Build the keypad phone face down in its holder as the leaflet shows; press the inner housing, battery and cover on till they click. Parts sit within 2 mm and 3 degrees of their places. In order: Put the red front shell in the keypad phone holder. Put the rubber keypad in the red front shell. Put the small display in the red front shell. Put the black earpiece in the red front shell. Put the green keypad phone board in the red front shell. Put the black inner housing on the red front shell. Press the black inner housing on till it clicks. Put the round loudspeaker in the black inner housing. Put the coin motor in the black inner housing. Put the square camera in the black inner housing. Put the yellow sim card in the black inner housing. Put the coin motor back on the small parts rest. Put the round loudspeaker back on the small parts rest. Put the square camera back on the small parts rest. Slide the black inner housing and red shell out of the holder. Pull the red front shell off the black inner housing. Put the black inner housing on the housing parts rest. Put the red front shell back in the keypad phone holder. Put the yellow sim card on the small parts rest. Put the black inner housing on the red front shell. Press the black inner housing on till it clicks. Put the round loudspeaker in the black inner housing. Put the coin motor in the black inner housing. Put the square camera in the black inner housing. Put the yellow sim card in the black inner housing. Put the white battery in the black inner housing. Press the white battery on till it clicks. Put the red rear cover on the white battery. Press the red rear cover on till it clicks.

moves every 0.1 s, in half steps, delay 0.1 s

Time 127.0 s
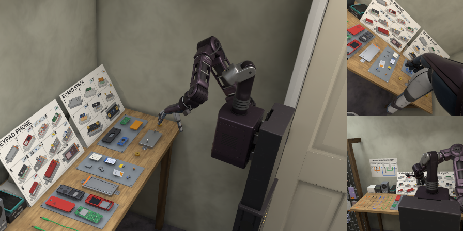C532 R516723589500600500410500544080t513490603i518589604m503590605r489590602l476588586e551656641

hold
R500496500
R501486499e500486500
R500470497e499470499
R500458497e500458500
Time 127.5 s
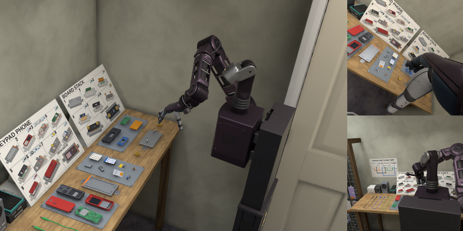C532 R516721589500600500410500544080t513490603i518589604m503590605r489590602l476588586e551655641

R500450497e503456503
R500450500e504456501
R500456500e501458501
R500460500e500460500
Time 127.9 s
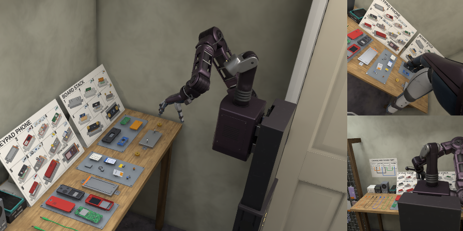C532 R516709589500600500410500544080t513490603i518589604m503590605r489590602l476588586e551643642

R500462497e499460499
R500458497e500458500
R500460497e499458499
R500458500e500458500
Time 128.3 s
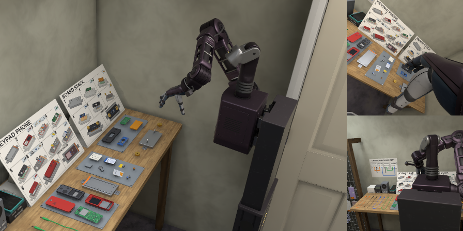C532 R516700589500600500410500544080t513490603i518589604m503590605r489590602l476588586e551634642

R500460500e500460500
R501462499e500460500
R500468497e497462497
R500480497e494470497
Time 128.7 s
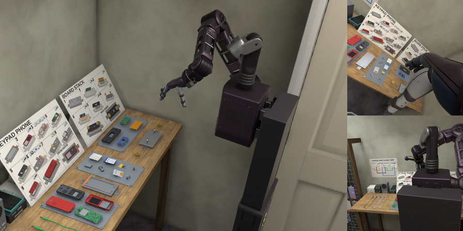C532 R516693589500600500410500544080t513490603i518589604m503590605r489590602l476588586e551628642

hold
hold
hold
hold
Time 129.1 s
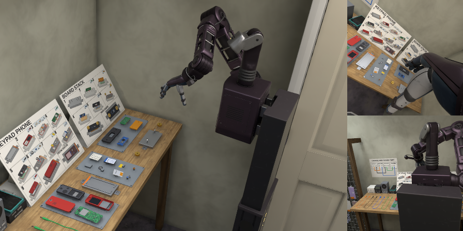C532 R516691589500600500410500544080t513490603i518589604m503590605r489590602l476588586e550624641

hold
B501501500
B505506501
B511514503
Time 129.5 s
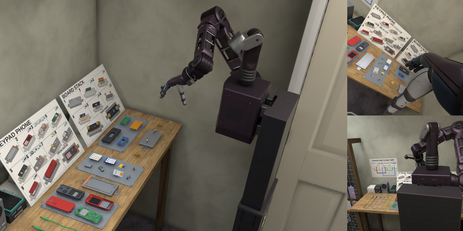C532 R515691589500600500410500544080t513490603i518589604m503590605r489590602l476588586e549624641

B518522505
B524528506
B529534507
B534540509
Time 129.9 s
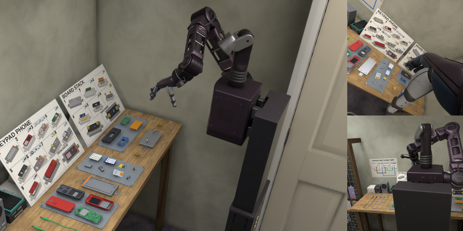C532 R503691582500600500409500542080t513490603i518589604m503590605r489590602l476588586e539624635

B537544510
B540548510
B541550510
B543552511
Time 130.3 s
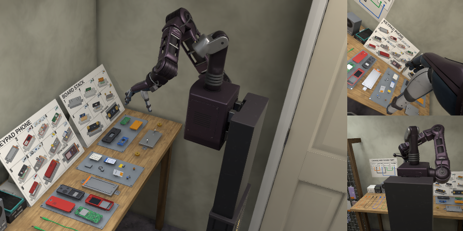C532 R479691568500600500408500540080t513490603i518589604m503590605r489590602l476588586e515624624

B544553511
B542550511
B541549511
B538546510
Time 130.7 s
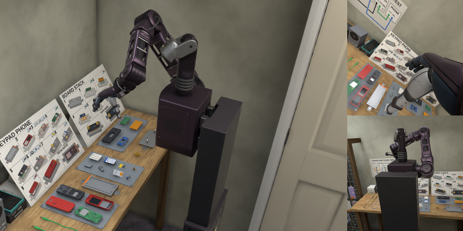C532 R449691550500600500407500536080t513490603i518589604m503590605r489590602l476588586e480624605

B534542509
B530536508
B526530506
B521524505
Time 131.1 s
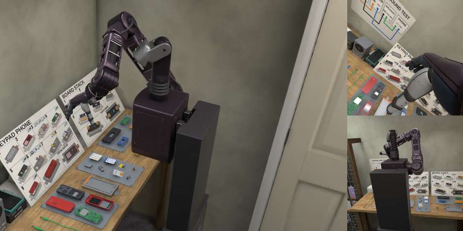C532 R433691538500600500406500534080t513490603i518589604m503590605r489590602l476588586e464624596

B514517504
B507509502
hold
hold
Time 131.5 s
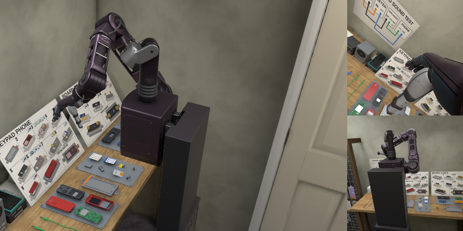C532 R425691534500600500406500533080t513490603i518589604m503590605r489590602l476588586e455624590

hold
hold
hold
hold
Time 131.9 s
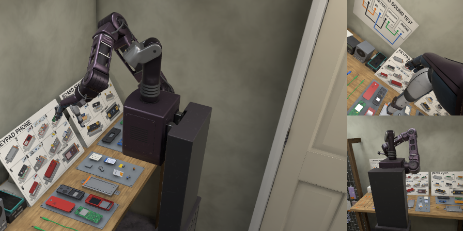C532 R426691534500600500406500533080t513490603i518589604m503590605r489590602l476588586e455624590

hold
hold
hold
Ri499500500m500496500r500499500
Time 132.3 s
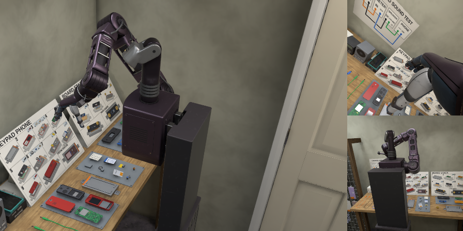C532 R426691534500600500406500533080t513490603i518589604m503590605r489590602l476588586e455624590

Ri498500500m500476497r500485501l500495502
Ri496500500m501455480r501459492l503472506
Ri496500500m502456466r502448467l506450491
Rm501475463r502464458l505453467
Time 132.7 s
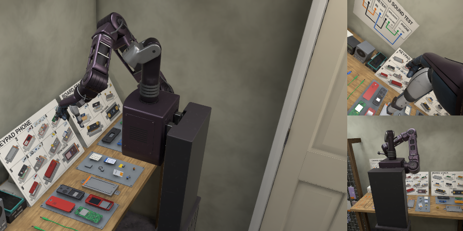C532 R426691534500600500406500533065t513490603i514589604m504545586r490547591l480557590e455624590

Rm501492477r501487465l501476462
Rl501496477
Rm500499497r500500494l501500492
Rl500501497
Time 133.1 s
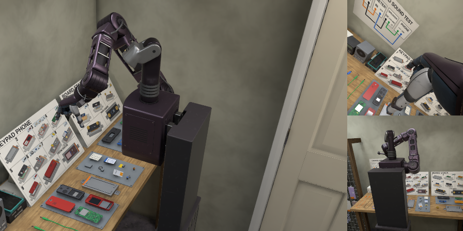C532 R426691534500600500406500533060t513489603i513588604m505537563r491534557l482532553e455624590

R503502497497500497500l500501497
R509510492493500490500
R519520485485502481500
R531526475475504472500e480520517
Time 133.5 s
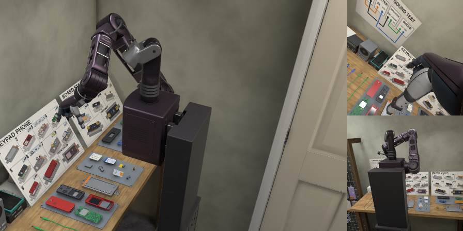C532 R429693533507600494406509534060t513489603i513588604m505536562r491534556l482533550e453626592

R544530468466504460500e473528524
R555528457458508449500e464542532
R565518447450512437500e459554538
R573500440443516427500e456566543
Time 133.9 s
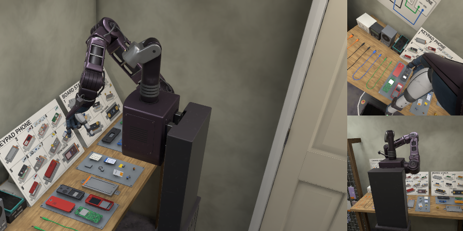C532 R442699523540584464419551530060t513489603i513588604m505536562r491534556l482533550e446634598

R570478437437522419500e454578548
R560452435431530410500e456590549
R541426440431538402500e459604552
R512406449432544393500e466614551
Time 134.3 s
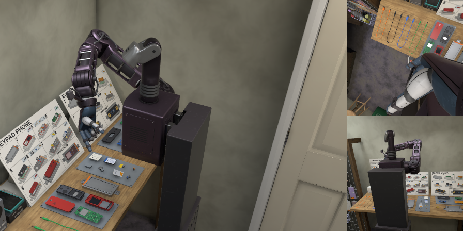C532 R454690510563531429464593508060t513489603i513588604m505536562r491534556l482533550e439647605

R472396466433550384500e474628551
R429400488439556378500e484640547
R388422512446558374500e498642547
R358460533453560367500e512642541
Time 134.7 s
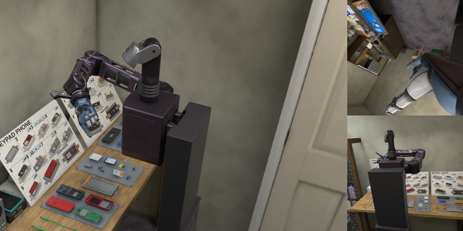C532 R440664505509446417548576456060t513489603i513588604m505536562r491534556l482533550e433679617

R340510551461560364500e525644531
R337564565469556360500
R354616571477550360500
R386660570484544361500e561624516
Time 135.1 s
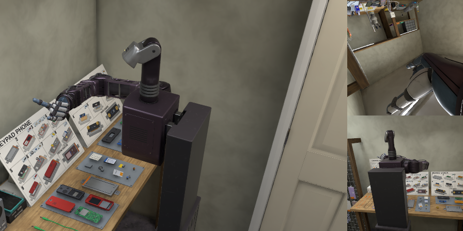C532 R404676519426465443562498421060t513489603i513588604m505536562r491534556l482533550e441707624

R426694567491538363500e571618512
R470724563501532364500e578604511
R508740562511530369500e578584511
R543738561521528379500e571562512
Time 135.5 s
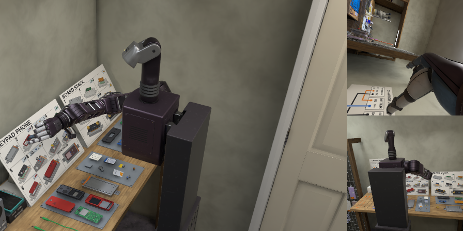C532 R394718532416539462520458412060t513489603i513588604m505536562r491534556l482533550e452725626

R572720561525522388500e565546512
R593686557525518400500e556534512
R603648550523514412500e549526510
R600614542522510428500e541520507
